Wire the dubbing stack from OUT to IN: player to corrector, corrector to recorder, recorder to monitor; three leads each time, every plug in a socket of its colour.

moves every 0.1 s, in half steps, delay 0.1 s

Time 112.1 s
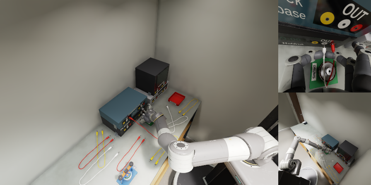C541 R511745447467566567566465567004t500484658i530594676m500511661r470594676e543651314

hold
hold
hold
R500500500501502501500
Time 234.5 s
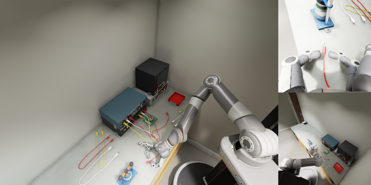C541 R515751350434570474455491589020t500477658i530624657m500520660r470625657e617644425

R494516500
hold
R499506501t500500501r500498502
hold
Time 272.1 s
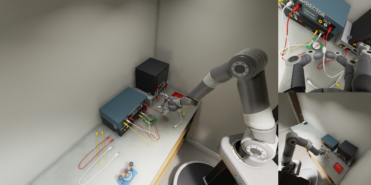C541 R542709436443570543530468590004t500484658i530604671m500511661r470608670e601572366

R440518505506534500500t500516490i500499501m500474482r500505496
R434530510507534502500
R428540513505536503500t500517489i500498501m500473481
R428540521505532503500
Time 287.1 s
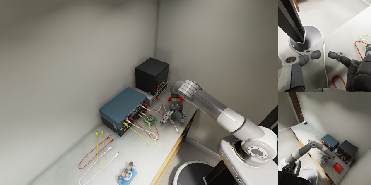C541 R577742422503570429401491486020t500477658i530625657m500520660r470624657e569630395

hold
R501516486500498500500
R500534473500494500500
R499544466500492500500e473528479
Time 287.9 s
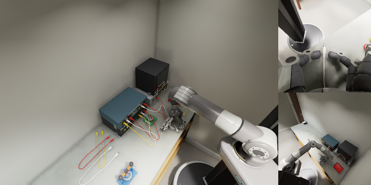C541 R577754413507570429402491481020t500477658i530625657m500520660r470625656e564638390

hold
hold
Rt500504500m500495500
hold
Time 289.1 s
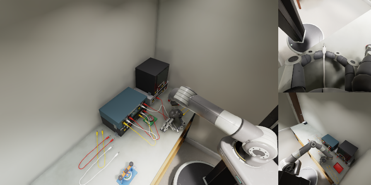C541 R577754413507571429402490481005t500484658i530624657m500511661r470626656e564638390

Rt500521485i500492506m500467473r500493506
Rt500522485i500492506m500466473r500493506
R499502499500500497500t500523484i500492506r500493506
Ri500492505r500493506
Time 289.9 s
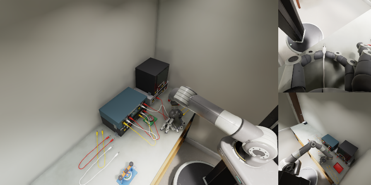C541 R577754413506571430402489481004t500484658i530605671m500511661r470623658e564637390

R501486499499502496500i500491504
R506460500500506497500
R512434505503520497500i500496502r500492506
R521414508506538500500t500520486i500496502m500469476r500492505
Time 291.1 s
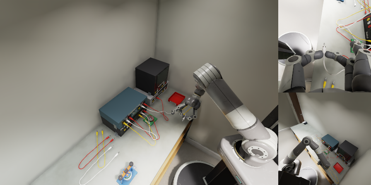C541 R587720420453578458422486561004t500484658i530589679m500511661r470598674e581600387

R512472516506556500500t500517489i500504498m500474481r500496502
R512476516506556500500t500519487m500471478r500498501
R510480515504556499500t500521486i500502499m500468475
R507482517504556499500t500522484m500465472e507466459
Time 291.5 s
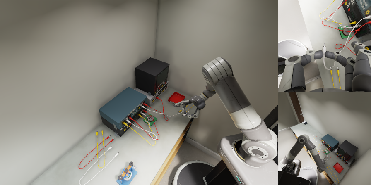C541 R589714424441579485455483587004t500484658i530593677m500511661r470594676e587590381

R503486519504554499500
R500492524504554499500m500465471
R494496532504556499500
R489502539506556500500
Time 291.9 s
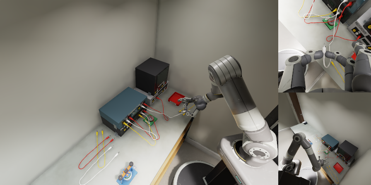C541 R590712431442580516500480598004t500484659i530594676m500511661r470594676e588581370

R480512550507556502500e473502470
R469524565507554502500e457522479
R457536578510548502500e447540494
R448546589514542504500e437558508
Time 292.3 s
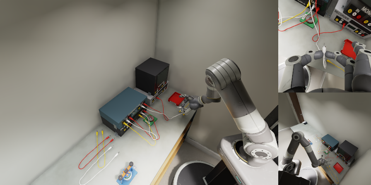C541 R585715442451578539535477591004t500484659i530594676m500511661r470594676e583583367

R442552592515536505500e431572513
R438556587515530505500e431582513
R433558584515526505500e434588510
R430560581515520505500e439592509
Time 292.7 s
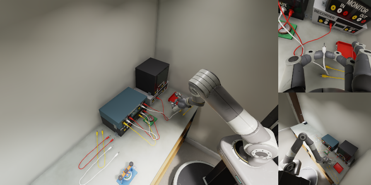C541 R573727462461572558558471576004t500484659i530594676m500511661r470594676e570597369

R426560576514514506500e444598510
R422560572512508505500e453598510
R424554562511504503500e464588511
R432544553508502503500e475574511
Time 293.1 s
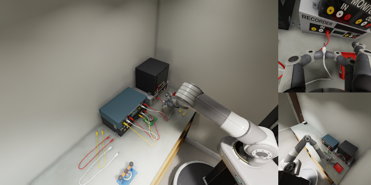C541 R558739479465565567567467567004t500484659i530594676m500511661r470594676e559617372

R447532542507500502500
R460522530
R475512517
R490506506t500521484m500467473
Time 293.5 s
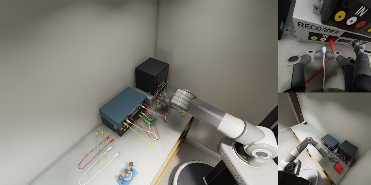C541 R547746488464562570568465565004t500484659i530594676m500511661r470594676e555629375

R496502501t500519486i500499500m500470476
Rt500516489i500495502m500474481r500495502
Rt500513491i500494502m500479485r500494503
Rt500511493i500497501m500482488r500497502
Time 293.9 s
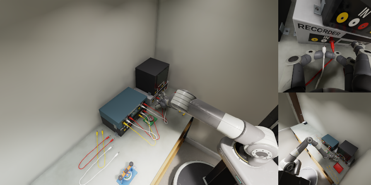C541 R547746488464562570567465565004t500484659i530592677m500511661r470592677e555630375

Ri500501500r500501500
R499498501493502495500i500504499r500503499
R497498503486504491500
R496496504t500512492i500502499m500480486r500503498
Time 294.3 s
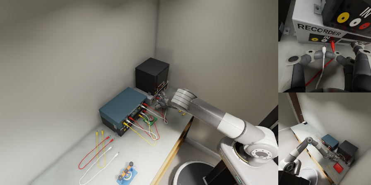C541 R547746488467566567567466566004t500484659i530593677m500511661r470592678e557627376

R493498504497500497500t500514490m500477483
R493498504t500511492m500481487r500501500
R494498505t500511493m500482488
R494500505
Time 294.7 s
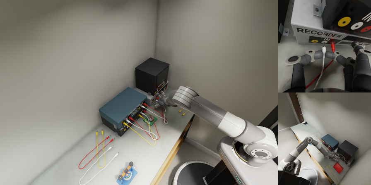C541 R545746489468568567567466566004t500484659i530593677m500511661r470594677e558626377

R494500505r500500499
hold
hold
hold
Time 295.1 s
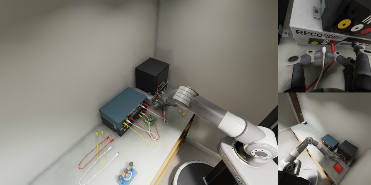C541 R545746490468568567567466566004t500484659i530594677m500511661r470594676e558626377

R500500500503500503500
R501500504505500506500
R502500506507500505500
R502500506507500505500t500512492i500501500m500480486e489520491
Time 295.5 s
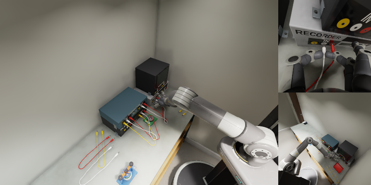C541 R545746490466565568568466565004t500484659i530594677m500511661r470594676e557627377

R500500506t500515491m500477484r500501500e492516494
R497500505t500517489m500474481
R493498507t500519487m500471477
R488498508t500521485m500468474
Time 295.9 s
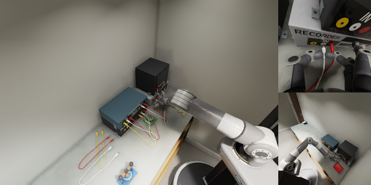C541 R545746491466563569568466565004t500484659i530595677m500511661r470595676e556630376

R487498509t500523484m500465471
R488500508
R487498509
R485500508
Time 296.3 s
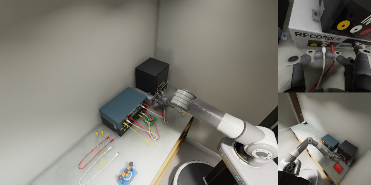C541 R544746491466563570568466565004t500484659i530595677m500511661r470595676e556630376

R485498508
hold
R491500505
hold
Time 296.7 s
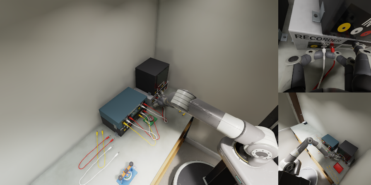C541 R543746492466563570569466564004t500484659i530595676m500511661r470595676e556630376

hold
R499500501t500516489m500473481
R501500499500500500500t500505497m500491495
R501500499t500499500m500501500
R503500497501498501500t500497500m500502500
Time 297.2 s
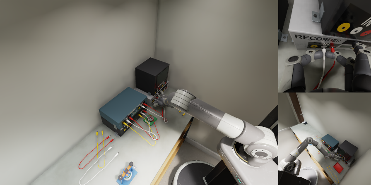C541 R543745492466563570569466564004t500484659i530595677m500511662r470595676e556630376

R507502493505492506500t500496500m500504500
R513504491512488511500t500495500i500502499m500506500r500502499
R515506492515486514500i500516491m500507499r500514492
R512506495516486515500i500520488m500505499r500520489e501536516
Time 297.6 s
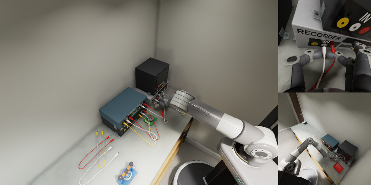C541 R545746490457555571567466566014t500479659i530599675m500517661r470599674e556634377

R510504496513488515500i500520487m500502499r500518489
R509504498512488513500i500515489r500513491
R504502499508492509500i500510492r500511492
Ri500506495r500508494
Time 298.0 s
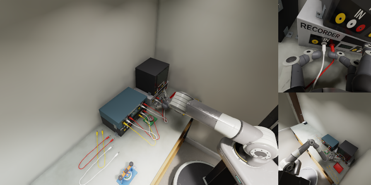C541 R546747490447544572564466569017t500478658i530621660m500519660r470620661e557640382

Ri500504497r500505496
hold
Rt500505500m500495500
R499498499
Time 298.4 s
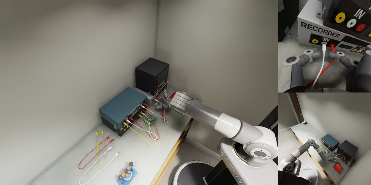C541 R546747490446544572564466569016t500479658i530625657m500518660r470625657e557640382

R497496497t500505500m500495500
Rt500504500m500495500
Rt500504500m500495500
Rt500504500m500495500
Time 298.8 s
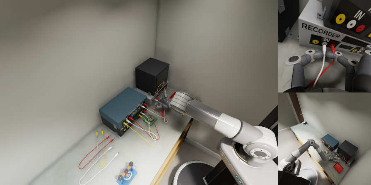C541 R546746489446544572564466569004t500485659i530625657m500512660r470625657e557639382

Rt500505499m500495500
R501498501t500505499m500499500
Rt500504497m500494496
Rt500504497i500498502m500492496r500498502
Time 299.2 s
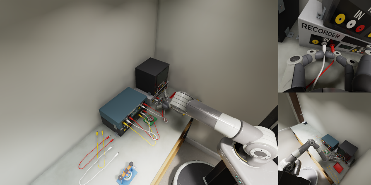C541 R546746489446544572564466569000t500487659i530625657m500510661r470625657e557639382

Ri500496503m500491495r500496503
Rt500505496i500496504m500491495r500496503
Ri500497503m500490494r500497502
Rt500506496i500494505m500489494r500493505
R496500501t500507496i500495504r500492506
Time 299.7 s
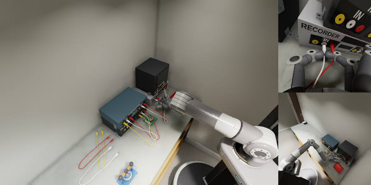C541 R546746490446544572564466569000t500487658i530621660m500510660r470620661e557639382

R490500504i500496503m500488494r500492505
R486500505t500508495m500487493r500493505
R481500506i500501499r500494504
R483500507m500486492
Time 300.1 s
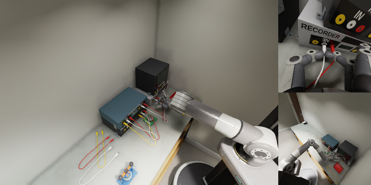C541 R545746490447544572564466569000t500487658i530612667m500510661r470611667e557639382

R480500507t500509495i500504497m500485491r500499501
R477500510m500484491
R474500513m500483491r500501499
R471500515t500510495m500482491r500501499
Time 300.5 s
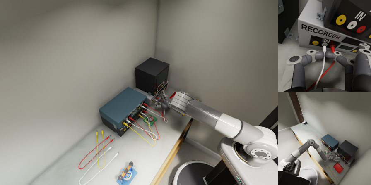C541 R545746490447545572565466568000t500487657i530612667m500511660r470608669e557639381

R468500518m500481490
Rm500480490
hold
Rt500511495m500479489
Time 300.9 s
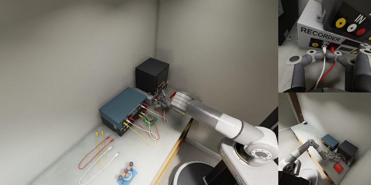C541 R544745491447545572565466568001t500487656i530613667m500511659r470609669e557639381

Rt500511494m500478488r500499501
R475506511
R474504515t500512494i500501499m500477488r500498501
R471504518501498501500m500476487r500498501
R471502518t500513493m500475486r500498501e496516498
R471504515
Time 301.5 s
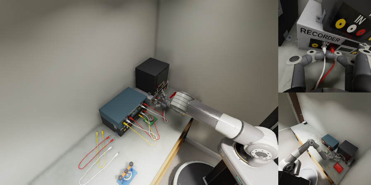C541 R543745491447545573565466568001t500488656i530611668m500512659r470607670e557639381

hold
Rt500514493i500503498m500473485r500498501
hold
Rt500515492i500502498m500472484r500498502
R474504515t500512494m500478488r500499501
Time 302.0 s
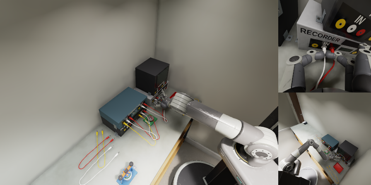C541 R543745491448545573565466568001t500488656i530612668m500512659r470605671e556640380

R485506510t500504498i500499500m500492497r500499500
R500508506t500499500i500500501m500500501r500501499
R501508504t500498500m500502500
Rt500496500m500504500
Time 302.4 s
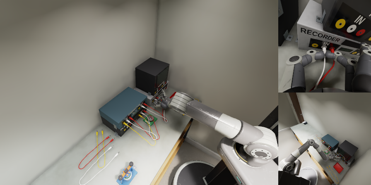C541 R544745491447544572565466568001t500487656i530612667m500511659r470604671e557640381

Rt500495500m500505500
R500498500t500490502i500506496m500509502r500509494
R516478491496494498500t500492502i500510493r500514491
R531458483493486495500t500495502i500510492m500504501r500513491e516452509
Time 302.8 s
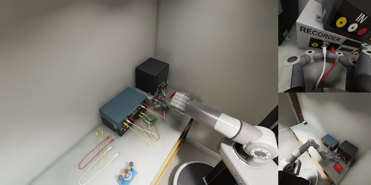C541 R543746491446544572564466569011t500482656i530613667m500517659r470607670e557640382

R546450494486474491500i500507494r500510492e528450523
R553452506480464486500i500504496r500507494e546454545
R563458511478458482500i500502498e558460559
R565464507480454480500i500502498e560470559
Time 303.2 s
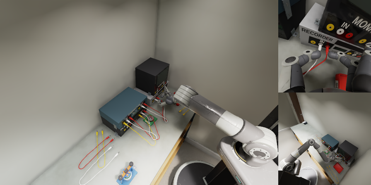C541 R553735490437556554545470584020t500477658i530623659m500520660r470623658e566628390

R566472492484450479500e556484554
R569478478490448480500e548492545
R573484462494446481500e542494538
R574488450498446483500e538498533
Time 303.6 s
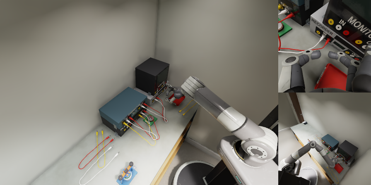C541 R566730488432568527512474596020t500477658i530624657m500520660r470624657e574625398

R573496443499444487500e534502529
R574502439501442489500e531510529
R574512442499442490500
R574520448499440493500
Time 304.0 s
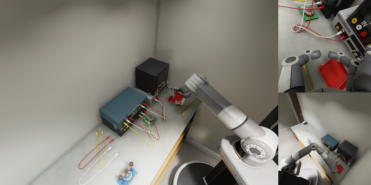C541 R582729475434576500470474592020t500477658i530624657m500520660r470624657e581626404

R575530455499440496500
R575536460499440496500
R566538468497446497500e528554531
R555536478496454498500e523556525
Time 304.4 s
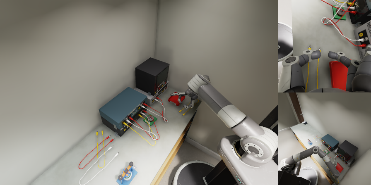C541 R600736464446578469429476566020t500477658i530624657m500520660r470624657e590636413

R541528485496466498500
R528520489497478500500
R513510494500488500500
hold
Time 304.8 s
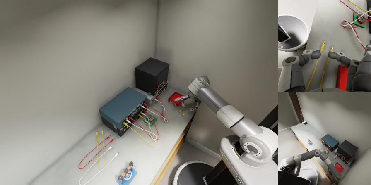C541 R607741460454578457416478549020t500477658i530624657m500520660r470624657e592642415

R500500500
hold
R500502500499502499500
R491516492496506498500
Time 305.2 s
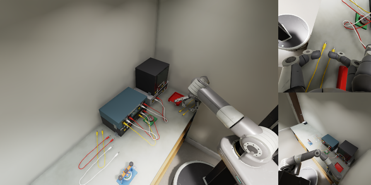C541 R608742460455578456415478548020t500477658i530624657m500520660r470624657e592643415

R483532483493508498500
R479542479492510497500
R480544480492510497500
R484540485493506498500
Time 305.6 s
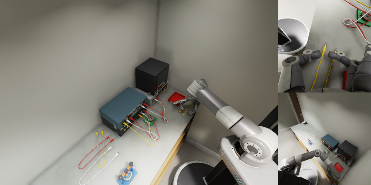C541 R604749457454576455418482554020t500477658i530624657m500520660r470624657e591646415

R488534492497504500500
R493518498
hold
hold
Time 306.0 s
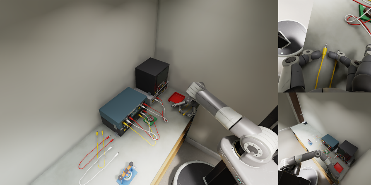C541 R602754455453576454419484557019t500478657i530624657m500520660r470624657e591650415

Rt500502501m500497500
Rt500504501m500495500
Rm500495500
Rt500504501m500495500
Rm500495500
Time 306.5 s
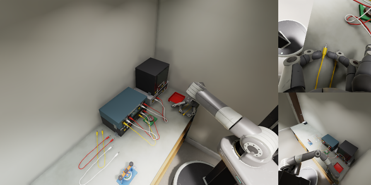C541 R602754455453576454419484557012t500481657i530624657m500516660r470624657e591650415

Rt500503500m500495500
Rt500503500m500495500
Rt500501499m500496498
Rt500509494i500495505m500483488r500495504
